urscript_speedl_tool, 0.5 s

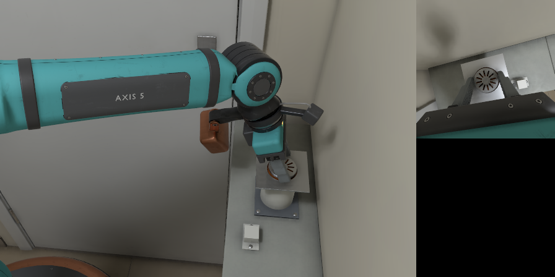R 145 626 508, 37 93 -5, -13 0 -99, 53. Camera 739, 0 74 68, 100 0 0

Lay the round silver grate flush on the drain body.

speedl(in_tool([0.000, 0.001, 0.002, 0.00, 0.00, 0.00]), a=5)
rq_move(109)
